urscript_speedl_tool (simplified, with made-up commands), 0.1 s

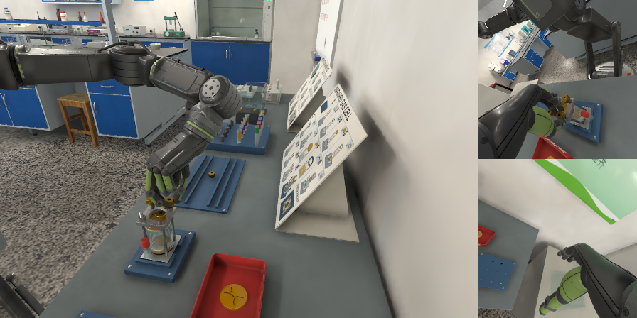R -297 44 42, 0 100 0, 90 0 -44, 96, tips 15 -12 123, 21 106 124, 4 106 125, -13 107 122, -28 104 102. L -132 332 442, -2 99 -15, 85 10 52, 10, tips 15 -34 124, 24 -60 125, 6 -58 125, -10 -43 56, -22 -41 51. Base. Camera 467, 1 48 88, 100 -1 0

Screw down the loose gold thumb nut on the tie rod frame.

right: speedl(in_tool([0.000, 0.000, 0.000, 0.00, 0.00, 0.00]), a=5)
right: rq_move(0)
right: set_thumb([0.000, 0.000, 0.000])
right: set_index([0.000, 0.000, 0.000])
right: set_middle([0.000, 0.000, 0.000])
right: set_ring([0.000, 0.000, 0.000])
right: set_little([0.000, 0.000, 0.000])
left: speedl(in_tool([0.000, 0.000, 0.000, 0.21, 0.17, 2.06]), a=5)
left: rq_move(255)
left: set_thumb([0.000, 0.000, 0.000])
left: set_index([0.000, 0.000, 0.000])
left: set_middle([0.000, 0.000, 0.000])
left: set_ring([0.000, 0.000, 0.000])
left: set_little([0.000, 0.000, 0.000])
set_base([0.000, 0.000, 0.00])
